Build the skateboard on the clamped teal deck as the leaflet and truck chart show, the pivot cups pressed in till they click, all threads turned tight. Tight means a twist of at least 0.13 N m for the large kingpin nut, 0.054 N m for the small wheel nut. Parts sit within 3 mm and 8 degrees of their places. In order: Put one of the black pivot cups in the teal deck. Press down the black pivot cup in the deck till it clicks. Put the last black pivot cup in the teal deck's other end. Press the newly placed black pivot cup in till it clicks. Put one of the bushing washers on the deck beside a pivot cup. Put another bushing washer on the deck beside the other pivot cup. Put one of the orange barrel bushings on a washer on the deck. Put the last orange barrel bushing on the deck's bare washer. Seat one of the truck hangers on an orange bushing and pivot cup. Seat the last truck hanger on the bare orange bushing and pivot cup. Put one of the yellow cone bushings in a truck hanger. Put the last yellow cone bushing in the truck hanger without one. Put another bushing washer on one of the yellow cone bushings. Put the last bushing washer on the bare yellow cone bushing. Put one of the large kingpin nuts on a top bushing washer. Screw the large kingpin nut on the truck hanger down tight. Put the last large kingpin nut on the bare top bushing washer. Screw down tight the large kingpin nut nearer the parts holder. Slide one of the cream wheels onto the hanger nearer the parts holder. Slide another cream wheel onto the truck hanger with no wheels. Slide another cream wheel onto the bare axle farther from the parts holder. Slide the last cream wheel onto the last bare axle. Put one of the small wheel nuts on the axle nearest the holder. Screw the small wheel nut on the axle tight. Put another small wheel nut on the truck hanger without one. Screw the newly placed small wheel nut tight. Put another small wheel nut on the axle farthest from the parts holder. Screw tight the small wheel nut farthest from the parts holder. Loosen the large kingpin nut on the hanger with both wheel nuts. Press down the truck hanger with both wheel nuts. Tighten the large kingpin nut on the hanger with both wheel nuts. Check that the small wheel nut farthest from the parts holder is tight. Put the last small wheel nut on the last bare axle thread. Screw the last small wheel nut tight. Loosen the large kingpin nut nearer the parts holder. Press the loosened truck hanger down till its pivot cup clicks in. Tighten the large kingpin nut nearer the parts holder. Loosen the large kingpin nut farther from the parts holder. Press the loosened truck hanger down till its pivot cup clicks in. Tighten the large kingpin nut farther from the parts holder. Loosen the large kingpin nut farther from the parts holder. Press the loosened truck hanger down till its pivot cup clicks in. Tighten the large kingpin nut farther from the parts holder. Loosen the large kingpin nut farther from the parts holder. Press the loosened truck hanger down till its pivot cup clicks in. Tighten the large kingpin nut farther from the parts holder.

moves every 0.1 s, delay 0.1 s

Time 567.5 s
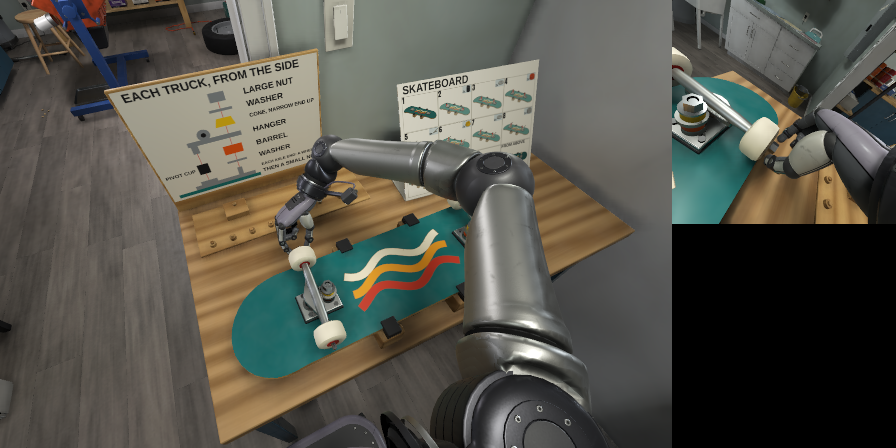C551 R481631339509594467409495459012t513522604i512556605m506537563r492534556e552569322 E475552

Rt500504500i501495500
R499499498501500498500i501495500
R499499498501500498500t500503500i501495500
R499499498501500498500t500504500i501495500
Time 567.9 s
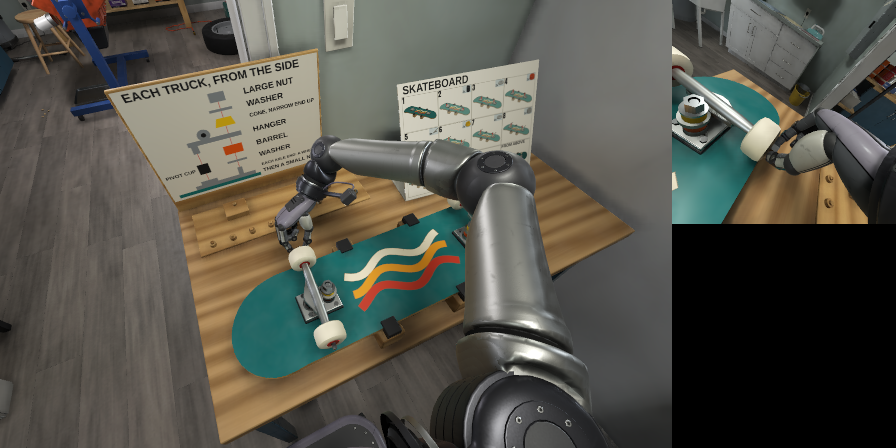C551 R481631339511594468409497459005t513526604i513551606m506537563r492534556e552569322 E475552

R499500499501500498500t500503499i500496499m500500499
R499500498502500494500t501510497i502490496m500500498r500500498
R498500497505500487500t502517493i503483492m500500497
R497500496509500479500t502519493i503482492r500500497e482483502
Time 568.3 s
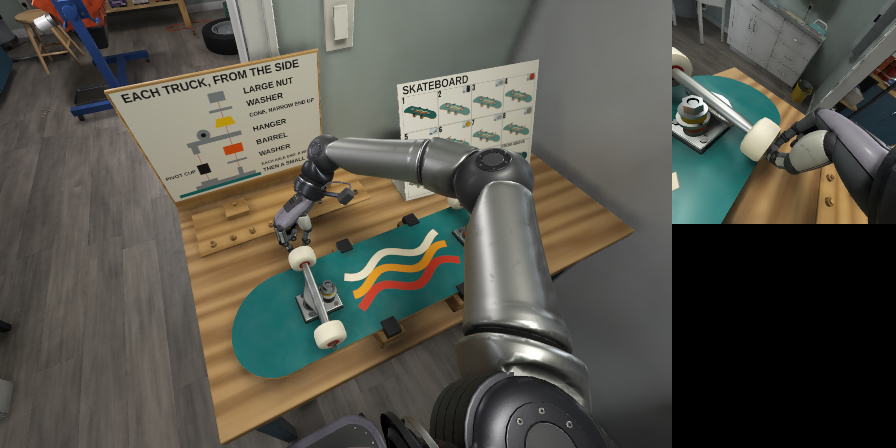C551 R481631339515594469409501459003t513527604i514549605m506537562r492534555e551568322 E475552

R496500496512500473500i503481492m500500497e474480502
R497500495511500475500m500500497r500500498
R499499496508500484500r500500498
Rm500500497r500500498
